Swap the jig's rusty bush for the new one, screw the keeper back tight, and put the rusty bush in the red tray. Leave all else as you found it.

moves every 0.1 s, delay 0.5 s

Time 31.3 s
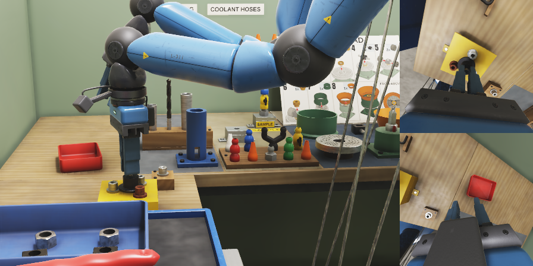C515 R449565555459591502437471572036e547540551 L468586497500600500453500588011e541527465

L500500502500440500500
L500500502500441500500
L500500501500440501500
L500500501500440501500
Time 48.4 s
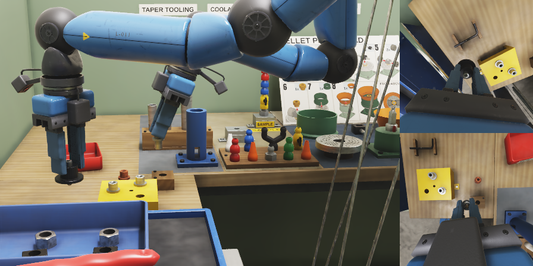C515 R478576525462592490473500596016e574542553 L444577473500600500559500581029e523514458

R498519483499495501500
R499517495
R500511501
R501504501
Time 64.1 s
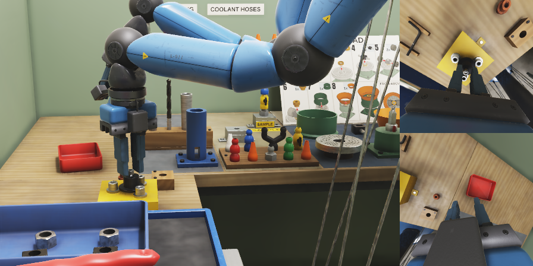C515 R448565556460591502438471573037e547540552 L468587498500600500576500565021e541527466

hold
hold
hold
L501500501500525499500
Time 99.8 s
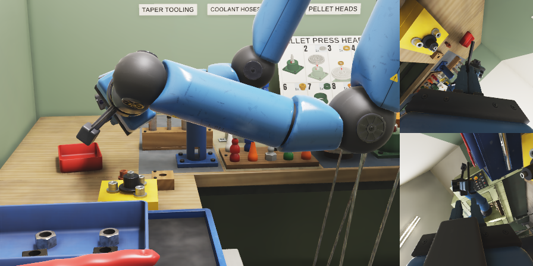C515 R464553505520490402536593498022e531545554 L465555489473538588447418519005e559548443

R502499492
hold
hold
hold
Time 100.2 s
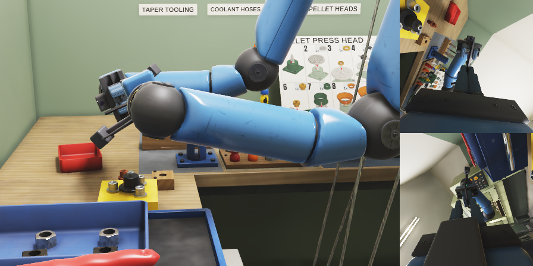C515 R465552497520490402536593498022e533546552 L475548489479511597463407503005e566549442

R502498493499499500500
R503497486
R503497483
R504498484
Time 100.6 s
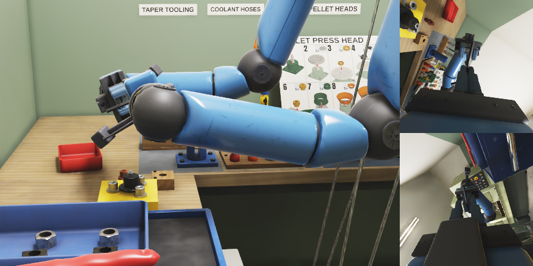C515 R466552494520490402536593498022e534546551 L475548489480510597464407502005e566549442

R504498486
R503499489
R502499494
hold
hold
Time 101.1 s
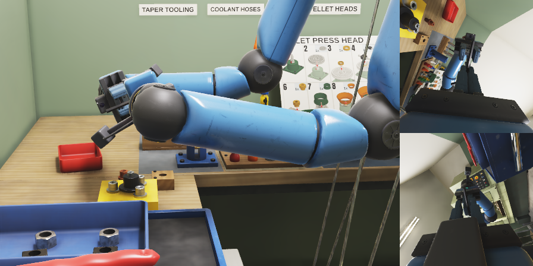C515 R467551489521490403536593497022e534546549 L475548489480510597464407502005e566549442

R500500500500500501478
hold
hold
hold
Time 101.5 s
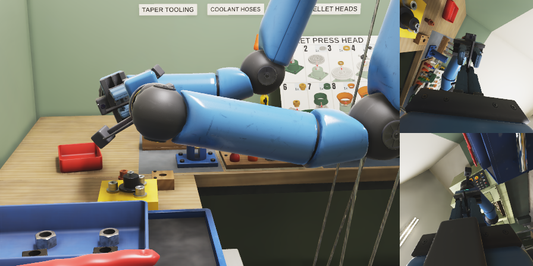C515 R468550484521490403536593498022e535547548 L475548489480510597464407502005e566549442

hold
hold
hold
hold
L500500500500500500517
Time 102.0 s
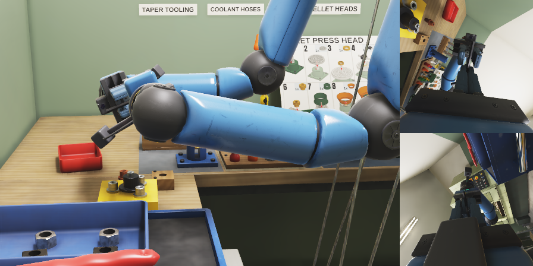C515 R468550484521490403535594498015e535547548 L475548489480510597464407502005e566549442

hold
hold
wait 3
L502499495
L504498487
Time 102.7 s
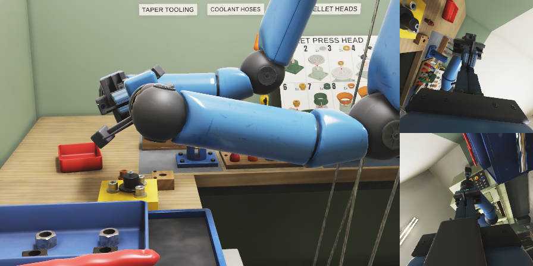C515 R468550484521490403535594498005e535547548 L475548489480510597465406502011e566549442

R499500505 L504499479499500499540
R497501514 L503500473495499497540
R493506519504504502500 L500503470488497494540
R490513519511510505500 L495509469478493491540
R488517518517515508500 L492512468472490489540
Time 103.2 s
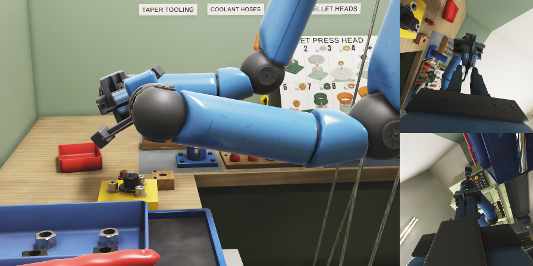C515 R468550484521490403535594498005e535547548 L475548488480510597465406502022e566549442

R486518517519519510500 L491513467470487488540
R485518516517522511500 L491513465469485489540
R485518516516523512500 L490511464469484491532
R486519516514522512500 L490511463470482493500
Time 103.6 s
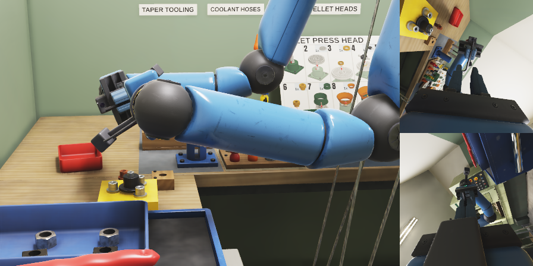C515 R467552489518492402534594499005e535547550 L476548477478520596460409510022e566549440

R487521515510520511500 L491511462470481495500
R491522511506514508500 L491508463471481497500
R496523505503507504500 L492506466473482498500
R499522501 L493505472478485500500
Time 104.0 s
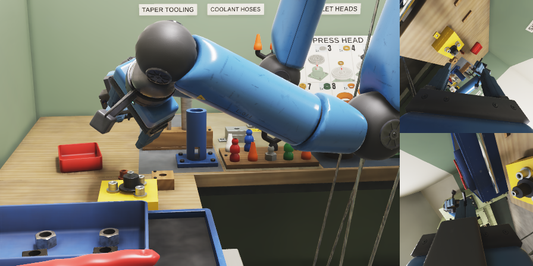C515 R461560497490519402523596516005e546550551 L472554462469562572442428537077e562548438

R500521500 L495504480485489501500
R500514500 L498503488491494501500
R500506499
L500500500499500500500
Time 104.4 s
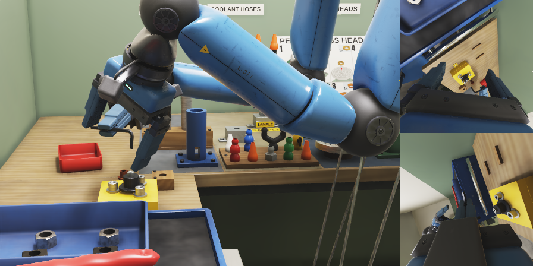C515 R455569503460530414514595527005e559552551 L468558445461588527424452545094e559547440

R501499500
hold
L500500500
hold
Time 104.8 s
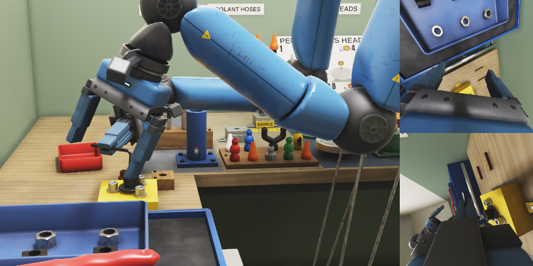C515 R455577503458530415513595527005e559552551 L466560436458591498417463541094e559547443

hold
R500502499
R500504499
R500504500
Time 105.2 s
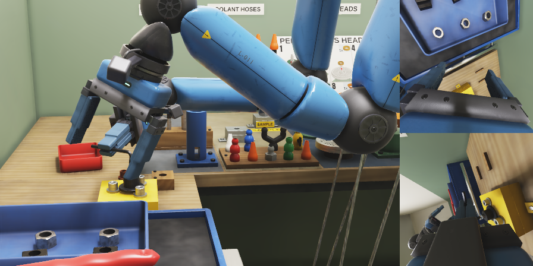C515 R455577503458531415513595528005e559552551 L465560436458591498417463542094e559547443

R500503501
R501502502
R501502503501500500500
R501501503502500499500
R501501502504500499500
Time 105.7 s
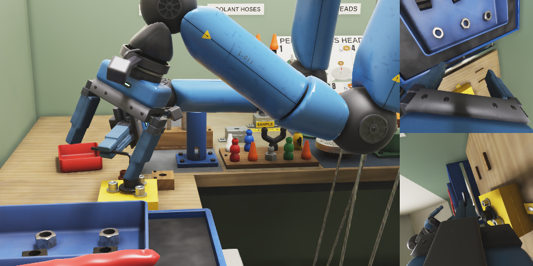C515 R455579503458531414513595527005e559552551 L466560436458591498417463542094e559547443

R500501500507500498500
R499501499510500496500
R499501498512500495500
R498501496511499495500
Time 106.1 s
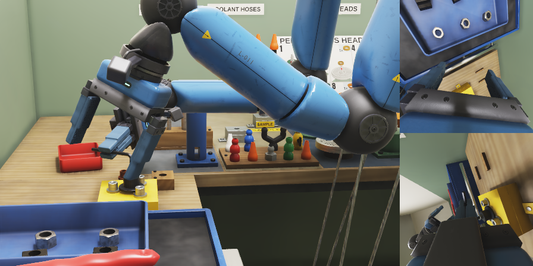C515 R455579504458530414514595527005e559552551 L466560436458591498417463542094e559547443

R498502493507491497500
R497502491503484499500
R498502490501481500500
R499501490500481501500
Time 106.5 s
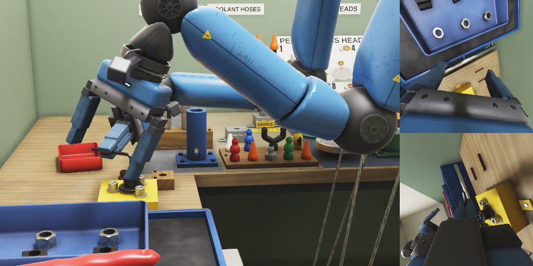C515 R455579503460542419519591537005e559552551 L466560436458591498417463542094e559547443

R500501490500481501500 L500500500
R500501490500480501500
R501501490500480501500
R502501491500481501500
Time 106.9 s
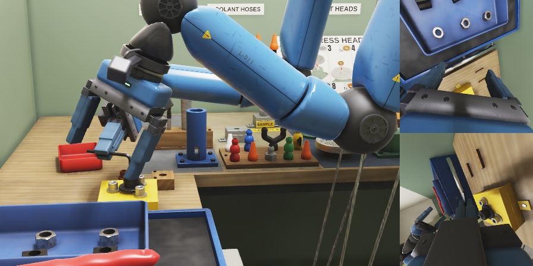C515 R454579500475550417516587548005e550551550 L466560436458591498417463542094e559547443

R502501491500481501500
R503501491500481501500
R503499491500481501500
R504499491500480501500
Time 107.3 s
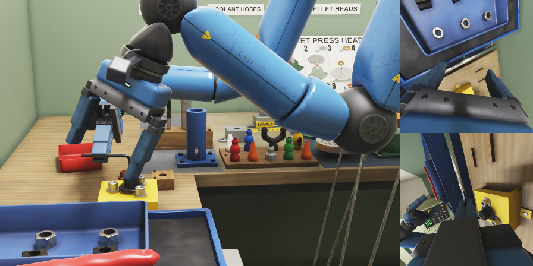C515 R454579496501550413501587550005e535547550 L466560436458591498417463542094e559547443

R505499492500480500500
R505499492500481500500
R505499493500481500500
R505499494500482500500
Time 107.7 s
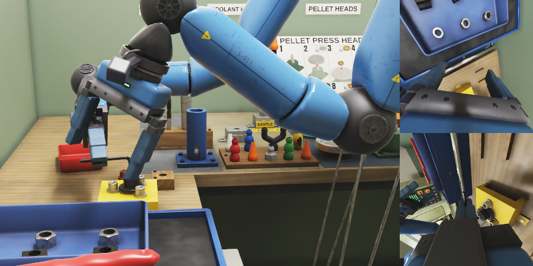C515 R455580492525550417486587548005e521540547 L465560436458591498417463542094e559547443

R503499496500489500500
hold
hold
hold
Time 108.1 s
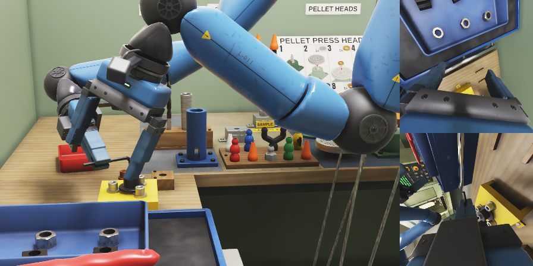C515 R457580488548550428472587542005e506529543 L465560436458591498417463542094e559547443

R497501503500507501500
R494503505500514500500
R494502507500517500500
R494501507500517501500
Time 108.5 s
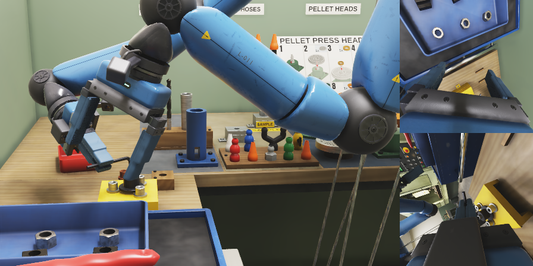C515 R458580487558550435467587537005e496518538 L465560436458591498417463542094e559547443

R495501508500517501500
R495501508500517501500
R495501509500518501500
R496501510500518501500
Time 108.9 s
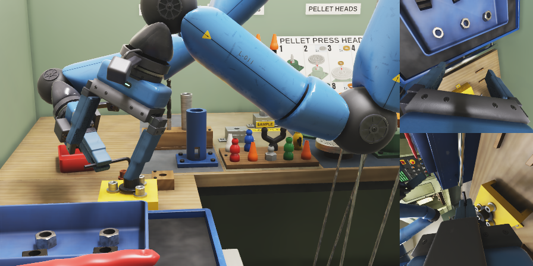C515 R457580488549550428473587542005e502525541 L466560436458591498417463542094e559547443

R497501511500518501500
R497502511501517500500
R498502511501517500500
R499502512501518500500
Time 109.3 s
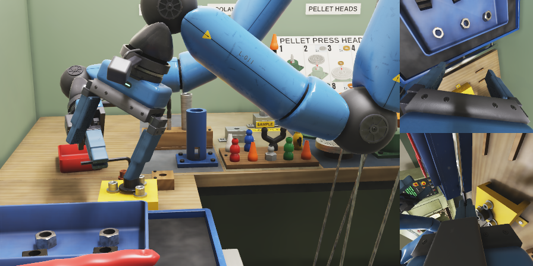C515 R455580491529550418484587547005e515536546 L466560436458591498417463542094e559547443

R500502513501518500500
R501502513501517500500
R502502513501517500500
R503502514501517500500
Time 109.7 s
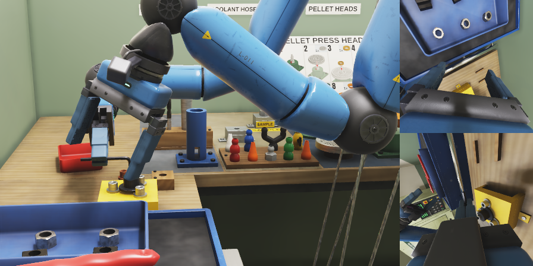C515 R454580495507550414497587550005e528544549 L466560436458591498417463542094e559547443

R504503514501517500500
R505503514501517500500
R506504514501517499500
R508504514501517499500
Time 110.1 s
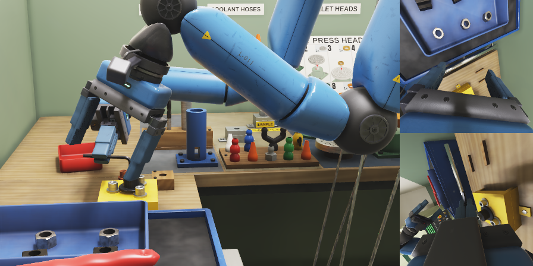C515 R454580499484550415509587549005e541549550 L466560435458591498417463542094e559547443

R509504514501517499500
R510504514501516499500
R509504511501510499500
hold
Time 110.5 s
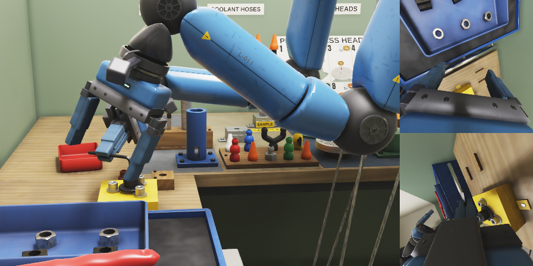C515 R454580502462549422521587544005e555551550 L465560435458591498417463542094e559547443

hold
R510505510502507498500
R513505512502515498500
R515505513502518498500
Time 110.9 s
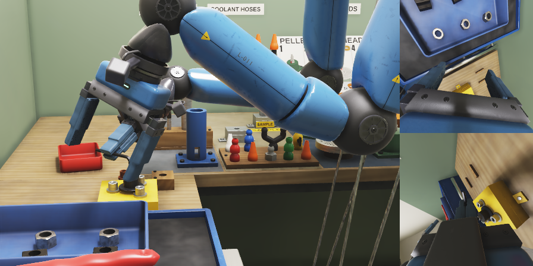C515 R456580505444548433531588537005e568552551 L465560435458591498417463542094e559547443

R517506512501517498500
R518507512501517497500
R520507511501517497500
R521508509501517497500
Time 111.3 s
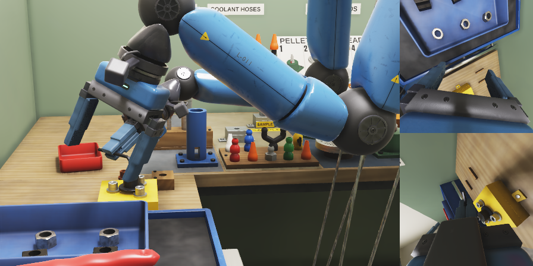C515 R456580506438548438534588534005e571552551 L465560435458591498417463542094e559547443

R522508508501517496500
R524509507501517495500
R525509505501517495500
R525509504500517496500
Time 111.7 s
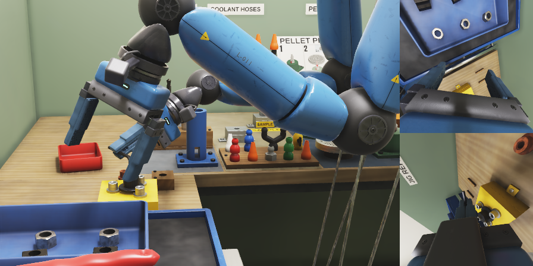C515 R459580509423548458542588523005e581551554 L465560435458591498417463542094e559547443

R526509502500517496500
R526509500500517495500
R527510499500516495500
R527510497500516496500
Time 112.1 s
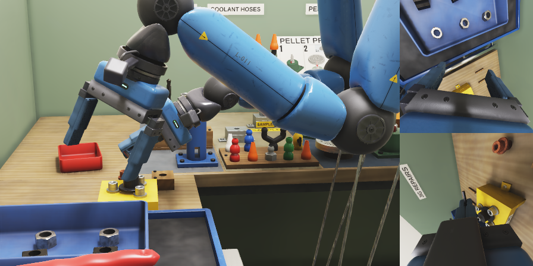C515 R463580511414547481546588511005e584550560 L465560436459591498417463542094e558547443

R526509495499515496500
R518505496499508495500
R510501497500499495500
R503499498500493496500
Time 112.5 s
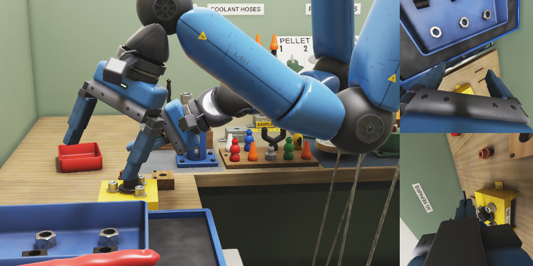C515 R466580512412547505547588498005e579550563 L464561437459591498417463542094e558547443

R499498498499490497500
R499498498499492499500
R501497498
R501496498
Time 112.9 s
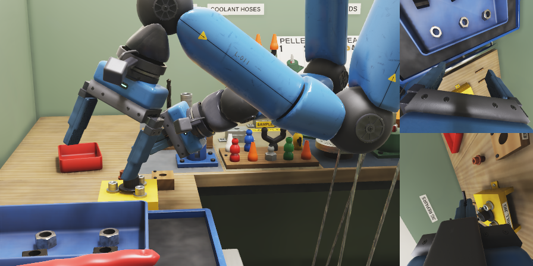C515 R469580512414548520546588489005e573551559 L465561437459591498417463542094e558547443

R501494498
R502492498
R502492498
R501496500
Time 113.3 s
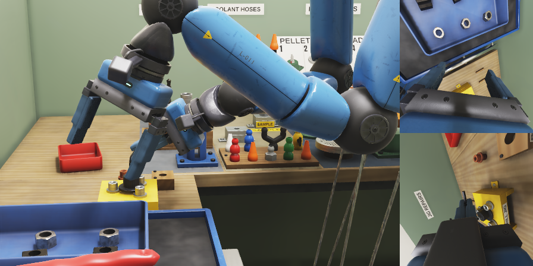C515 R468580512414550513550587494005e576551560 L466560436458591498417463542094e559547443

hold
hold
hold
hold
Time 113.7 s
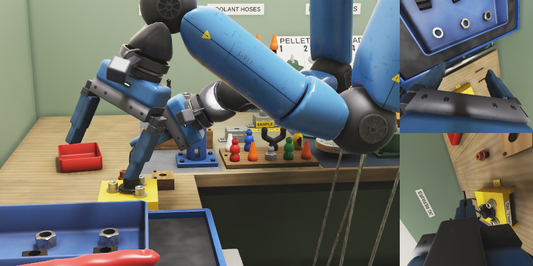C515 R468578511414550511550587494005e576551561 L466560436458591498417463542094e559547443

hold
R500489500
R499480499502499499500
R494483495512492496500
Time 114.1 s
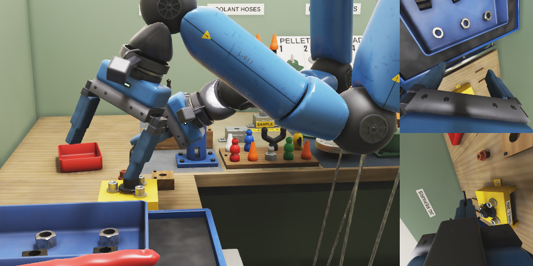C515 R468577511414550511550587494005e576551561 L465560436458591498417463542094e559547443

R488492490523484493500
R485500486530479491500
R484506484534476490500
R483508484534474490500
R483507484533473490500
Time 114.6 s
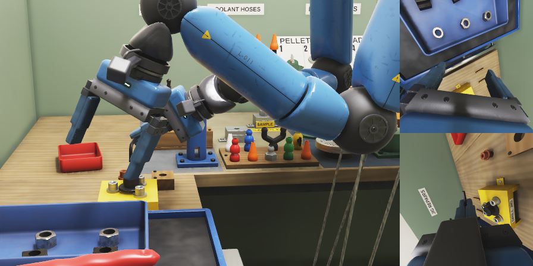C515 R468573511414550511550586495005e576551560 L466560436458591498417463542094e559547443

R484507484533472491500
R484510487533472491500
R483510487532470492500
R483511486532470491500
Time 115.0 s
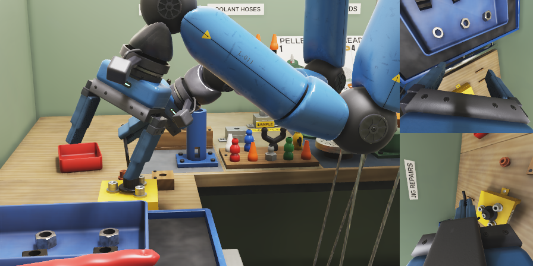C515 R462572506418557509554571545005e569552553 L465560436458591498417463542094e559547443

R483508484530469492500
R484506484529468492500
R484506484529467492500
R484506484528467493500
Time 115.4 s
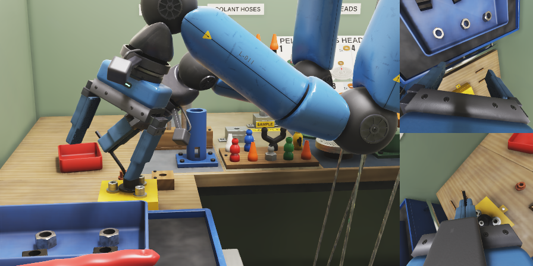C515 R455575498424565506533530590005e559552545 L466560436458591498417463542094e559547443

R484507484527466493500
R484507485526465493500
R484507485525464494500
R484508484524464494500
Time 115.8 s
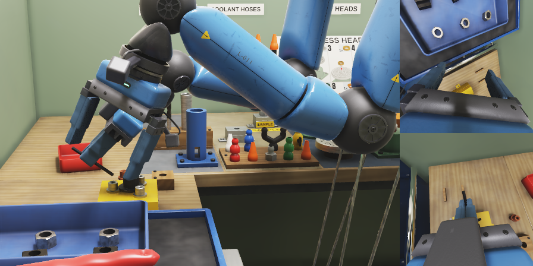C515 R447579492431572504488483598005e550550538 L465560436458591498417463542094e559547443

R484511484523464494500
R485517486521466495500
R491529491514477497500
R496538496506489499500
